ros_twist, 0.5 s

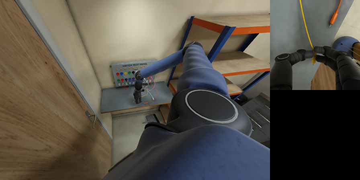R 558 -527 46, 2 7 -100, -95 30 1, 0, tips 0 -13 158, 15 5 159, -15 13 161. Base. Head -44 46. Camera 113 -67 914, 49 -48 -73, -70 -72 0

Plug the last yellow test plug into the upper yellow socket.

twist: {linear: {x: 0.057, y: 0.006, z: 0.243}, angular: {x: -0.03, y: 0.03, z: -1.28}}
gripper: {position: 0.000}
thumb: {thumb_x: 0.000, thumb_y: 0.013, thumb_z: -0.010}
index: {index_x: 0.000, index_y: -0.011, index_z: -0.008}
middle: {middle_x: 0.000, middle_y: -0.012, middle_z: -0.008}
cmd_vel: {linear: {x: 0.000, y: 0.000}, angular: {z: 0.000}}
head: {pan: 0.00, tilt: 0.00}
